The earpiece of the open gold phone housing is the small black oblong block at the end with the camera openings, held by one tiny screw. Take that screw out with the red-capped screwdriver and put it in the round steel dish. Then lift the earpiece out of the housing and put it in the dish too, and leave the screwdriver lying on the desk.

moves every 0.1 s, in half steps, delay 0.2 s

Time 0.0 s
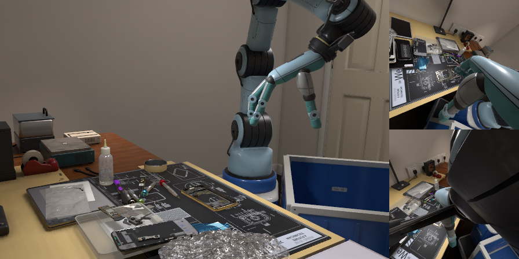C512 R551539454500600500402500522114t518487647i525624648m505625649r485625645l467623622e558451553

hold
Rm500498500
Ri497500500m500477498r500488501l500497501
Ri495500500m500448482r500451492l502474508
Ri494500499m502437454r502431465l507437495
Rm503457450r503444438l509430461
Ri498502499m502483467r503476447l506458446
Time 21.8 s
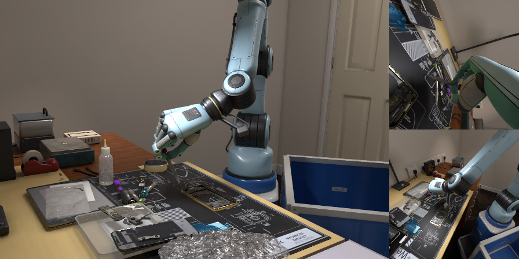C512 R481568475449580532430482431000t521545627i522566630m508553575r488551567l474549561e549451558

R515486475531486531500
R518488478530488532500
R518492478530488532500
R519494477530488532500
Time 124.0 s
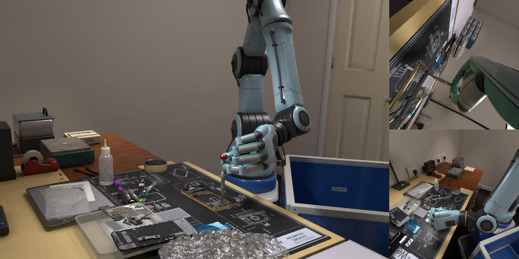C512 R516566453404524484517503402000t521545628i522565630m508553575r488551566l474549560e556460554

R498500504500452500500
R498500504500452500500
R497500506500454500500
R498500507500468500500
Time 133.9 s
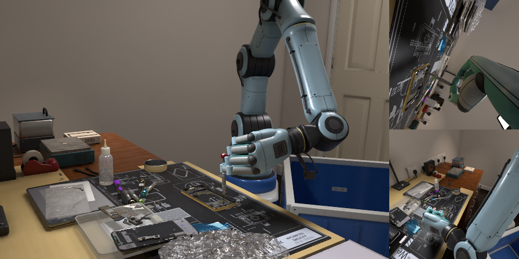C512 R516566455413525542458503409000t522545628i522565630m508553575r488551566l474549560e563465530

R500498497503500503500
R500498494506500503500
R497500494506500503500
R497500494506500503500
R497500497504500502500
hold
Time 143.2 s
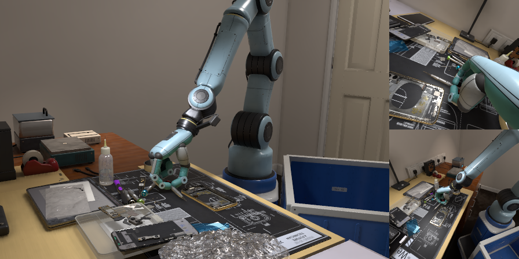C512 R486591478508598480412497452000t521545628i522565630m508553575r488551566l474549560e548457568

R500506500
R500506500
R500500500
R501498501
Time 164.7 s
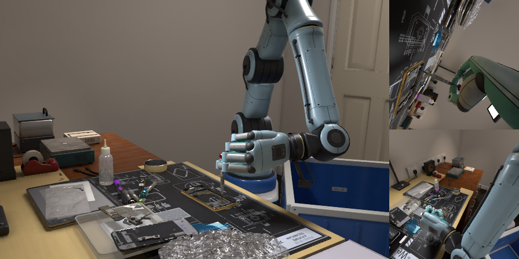C512 R514563455412515544455494411000t522545628i523564630m508553575r488551567l474549561e565463519

hold
hold
hold
hold
hold
hold
Rt503514493
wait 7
R500502500
R500504500
hold
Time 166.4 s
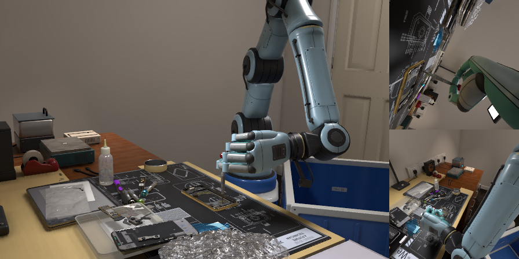C512 R515563455412515544455495411000t522545628i523564630m508553575r488551567l474549561e565463519

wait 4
R500502500
R500504500
hold
hold
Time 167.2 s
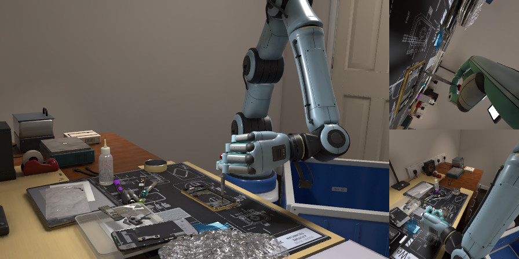C512 R515564455412515544455495411000t522545628i523564630m508553575r488551567l474549561e565464519

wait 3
R499502501500494500500
R500502503500486500500
R503502503501472501500
R503502503501462501500
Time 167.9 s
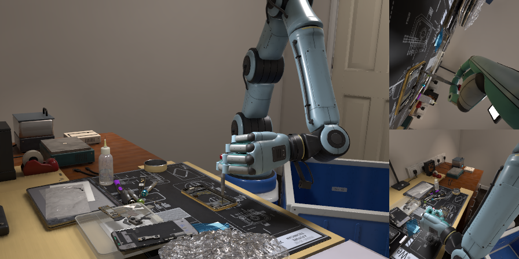C512 R514564455411515544455494411000t522545628i523564630m508553575r488551567l474549561e565464519

R501502504500456500500
R500502503500454500500
R500502503500452500500
R500502503500452500500
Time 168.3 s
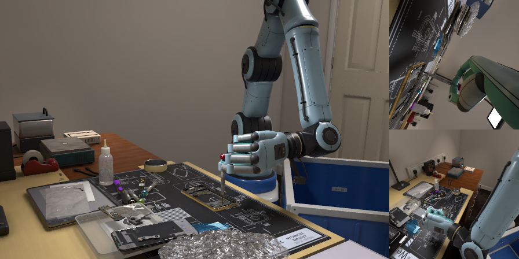C512 R515564454404515526473495404000t522545628i523564630m508553575r488551567l474549561e564461525

R501502504500452500500
R500502506500454500500e471490568
R500502506500454500500e468498577
R498502504500454500500e467504585
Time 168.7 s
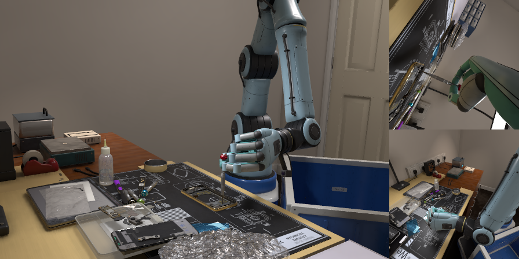C512 R514564453401515498501494400000t522545628i523564630m508553575r488551567l474549561e561457535

R500502503500452500500e467508588
R498502504500452500500e470506582
R498502504500452500500e475506575
R498502504501454499500e480508570
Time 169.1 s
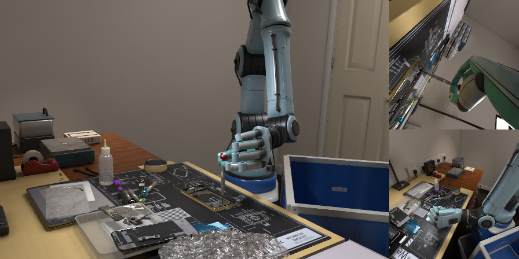C512 R515564453405514471528494404000t522545628i523564630m508553575r488551567l474549561e555457548

R500502503501468499500e488508549
Re495506527
hold
hold
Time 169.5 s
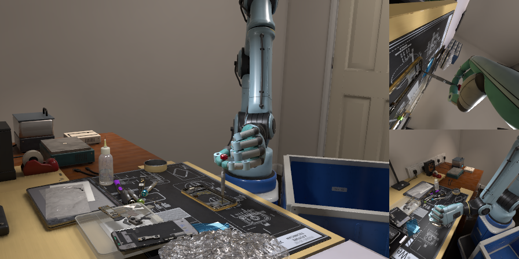C512 R515564452416514448552495415000t522545628i523564630m508553575r488551567l474549561e552458560

hold
R497502500500494500500
R497504500500486500500
R496504501500474500500
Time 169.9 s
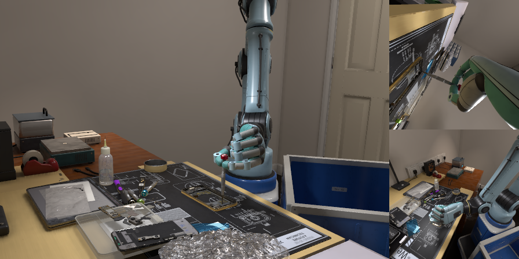C512 R515564452417515446554495416000t522545628i523564630m508553575r488551567l474549561e552459562

R497502503500464500500
R497502503500458500500
R497502503500456500500
R497504503500454500500
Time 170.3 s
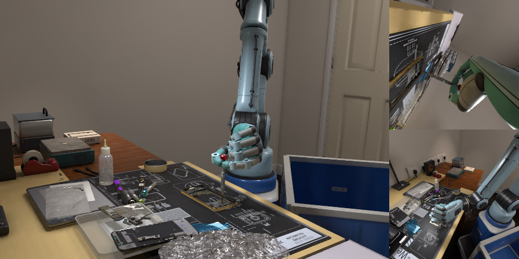C512 R515564451427514433567495426000t522545628i523564630m508553575r488551567l474549561e550459563

R497502503500454500500
R497504503500454500500
R496504501500456500500
R497504500500456500500
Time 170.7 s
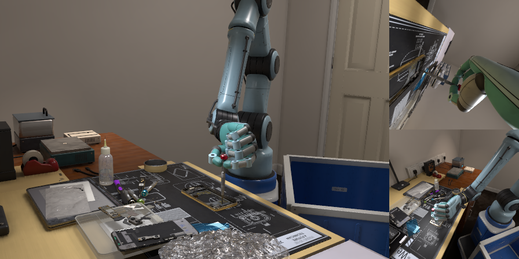C512 R516564451447514416584495446000t522545628i523564630m508553575r488551567l474549561e547459562

R497502500500456500500
R497502500500454500500
R496502501500454500500
R494504500501454499500
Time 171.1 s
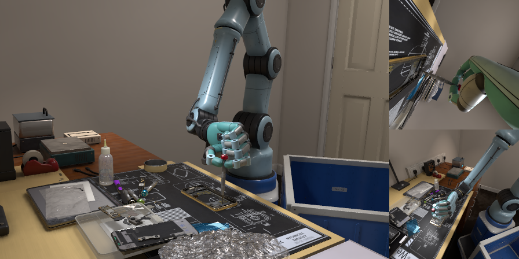C512 R517564451471514405595495470000t522545627i523564630m508553575r488551567l474549561e540459557

R496504498501456499500
R494502500499456499500
R496502501499456499500
R494502500499454499500
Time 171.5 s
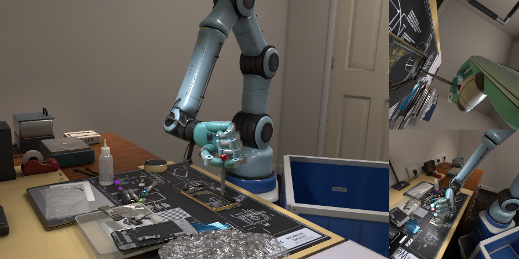C512 R518564451497515401600495496000t522545627i523564630m508553575r488551567l474549561e531461551

R497502497500454500500
R497504497500454500500
R499504499500458500500
R499504499500470500500
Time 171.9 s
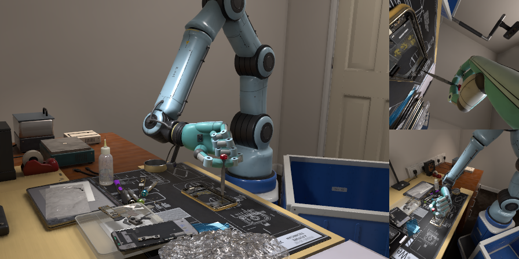C512 R519564451524515404597494523000t522545627i523564630m508553575r488551567l474549561e522465544

hold
hold
hold
hold
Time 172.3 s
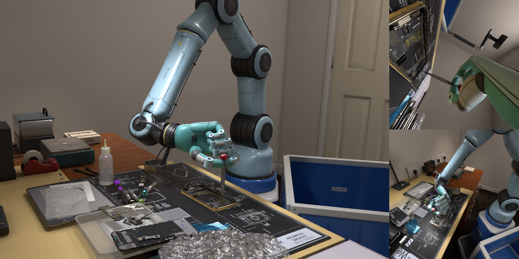C512 R519564451539515409592495539000t521545627i523564630m508553575r488551567l474549561e516468538

R499494499
R497488500499502499500
R496484501499510499500
R491486503499522499500
R488490505499536501500
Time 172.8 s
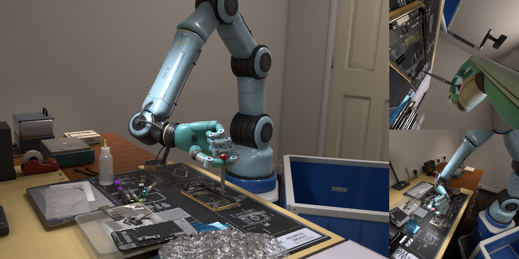C512 R519564451539515409592494539000t522545628i523564630m508553575r488551567l474549561e517467538

R483496505500550500500
R479496506500562500500
R476498506500570500500
R473498509499578501500
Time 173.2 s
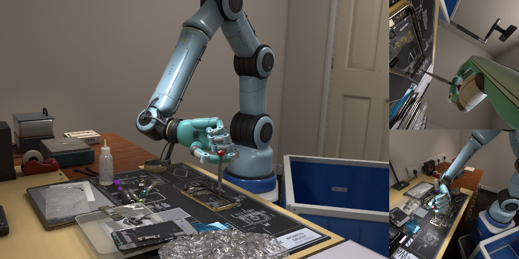C512 R516562451522514403598494521000t522545628i523564630m508553575r488551567l474549561e522464545

R471500510500584500500
R471500510500584500500
R473500509501582501500
R476500509501576501500
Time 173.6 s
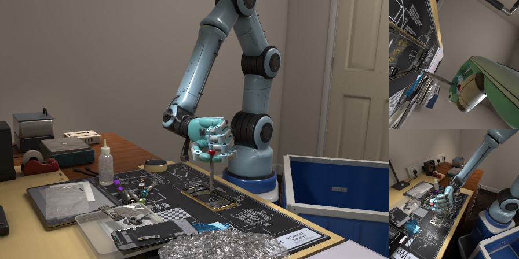C512 R509562452478514403597494477000t522545628i523564630m508553575r488551567l474549561e534460556

R477500508501570501500
R478500509500566500500
R477500508500564500500
R480500508500564500500
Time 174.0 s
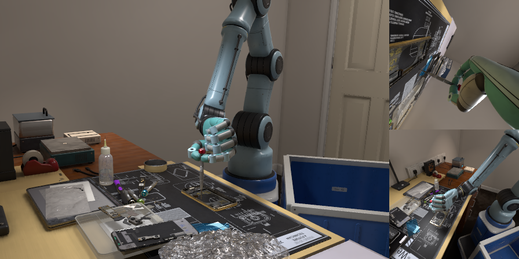C512 R503562454437514424577495436000t522545628i523564630m508553575r488551567l474549561e547459565

R480500505500562500500
R480498505500562500500
R477500505500566500500
R474500505500572500500
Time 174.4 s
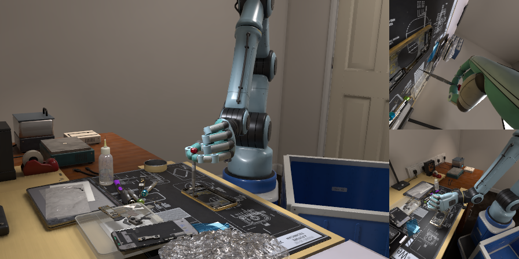C512 R497562456413514452547494412000t522545628i523564630m508553575r488551567l474549561e550459566

R474500502501576501500
R474500502501576501500
R476500503501574501500
R477500505500568500500
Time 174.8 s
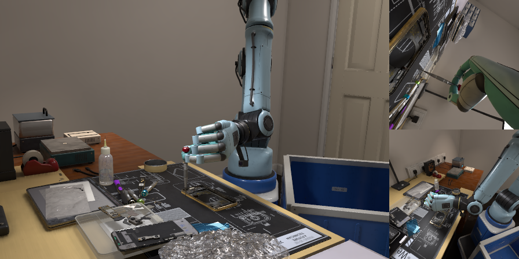C512 R492562459402515491509494401000t522545628i523564630m508553575r488551567l474549561e551460555

R483500502501558501500
R487500501501546501500
R490500498501530501500
R494500500500516500500
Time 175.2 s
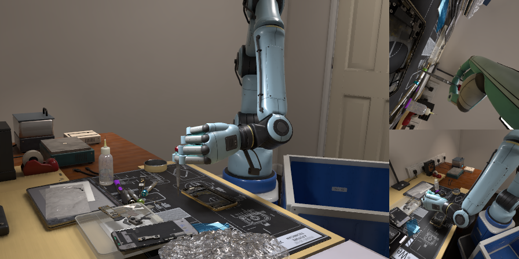C512 R488562462406515530469494405000t522545628i523564630m508553575r488551567l474549561e552463538

hold
hold
hold
hold
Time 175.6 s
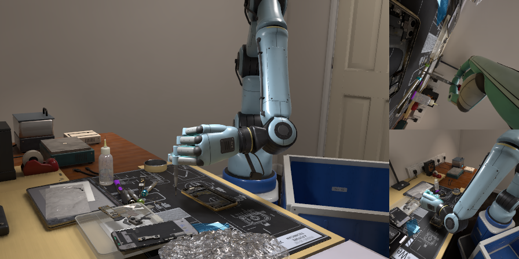C512 R487562463411515543456495410000t522545628i523564630m508553575r488551567l474549561e552465533

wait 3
R526498492
R556498484
R587500476
R599502474
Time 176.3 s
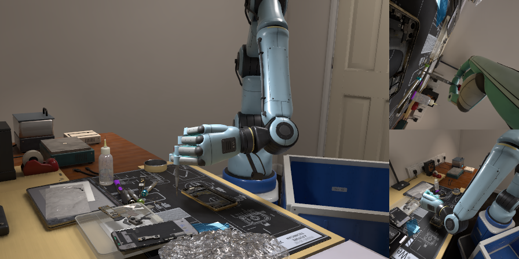C512 R489562462411515543456495410000t522545628i523564630m508553575r488551567l474549561e553465532

R600502475500502500500
R593504476
R573506481
R553508486
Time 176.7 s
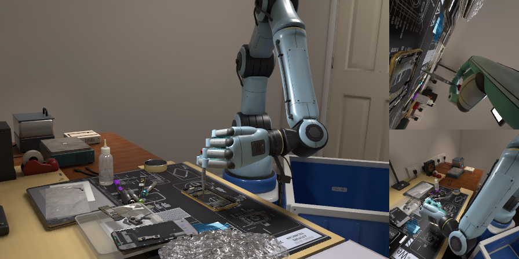C512 R505562457411515543456494410000t522545628i523564630m508553575r488551567l474549561e559466529

R529506493
R513504496
hold
hold
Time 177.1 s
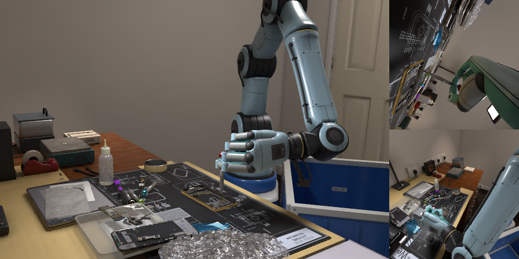C512 R514563455411514543456494411000t522545628i523564630m508553575r488551567l474549561e564468525

hold
R501502501
R503504503
hold
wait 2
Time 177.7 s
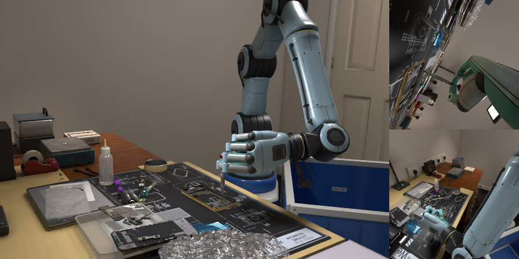C512 R515564455411515543455495411000t522545628i523564630m508553575r488551567l474549561e564468525

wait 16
R501500501
Rt502514492i502486491
hold
hold
hold
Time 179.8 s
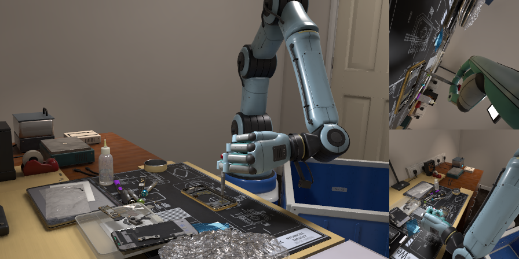C512 R515564456411515543455495411000t522545627i523564630m508553575r488551567l474549561e564468525

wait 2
R499498499503500497500
R499498496507500496500
R499498496509500495500
R500500500506500495500
hold
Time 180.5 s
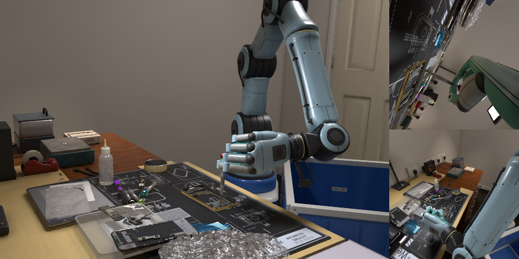C512 R515564455411515544455497411000t522545627i522564630m508553575r488551567l474549561e564468525

R501500501501500499500
hold
hold
hold
hold
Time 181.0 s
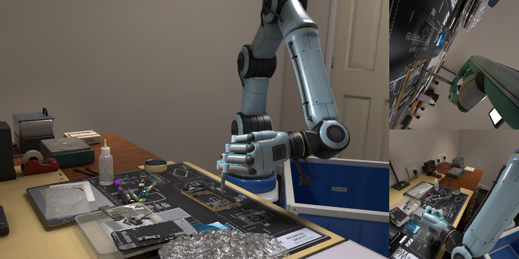C512 R515564455412515544455500411000t522545627i522564630m508553575r488551567l474549561e564467526

Rt501513493
hold
hold
hold
hold
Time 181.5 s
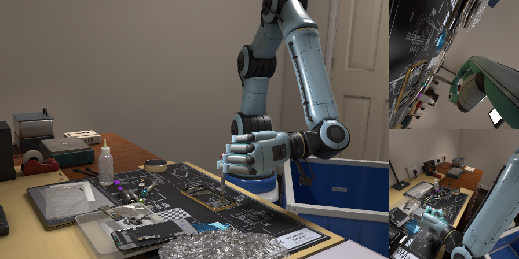C512 R515564455412515544455500411000t522545627i522564630m508553575r488551567l474549561e564467526

hold
R500502497
R499502496
hold
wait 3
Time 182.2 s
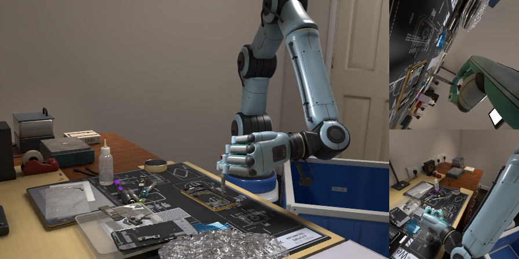C512 R515564455412515544455500411000t522545627i522564630m508553575r488551567l474549561e564467525

hold
R500502500
R501504499
hold
R500504500
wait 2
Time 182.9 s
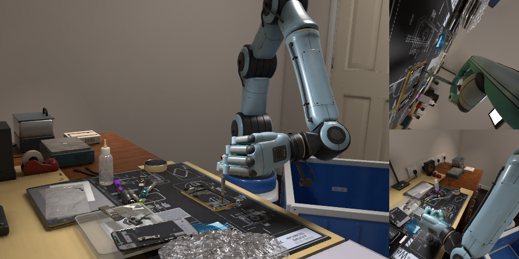C512 R515565455412515544455500411000t521545627i522564630m508553575r488551567l474549561e564468525

hold
R500504503500492500500
R501504504500484500500
R501504504500472500500
R501504504500462500500
R500504506500454500500
